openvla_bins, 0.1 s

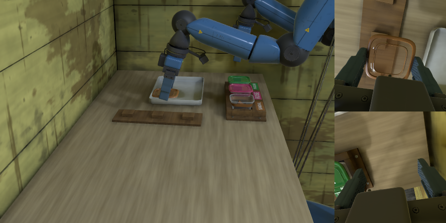R 283 -225 1642, -16 90 42, 21 -38 90, 94. L -3 -65 1310, -24 89 40, 14 -37 92, 82. Base. Camera 520, -1 -93 -38

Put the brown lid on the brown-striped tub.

128 128 128 128 128 128 255 148 126 129 128 127 128 216 128 128 128
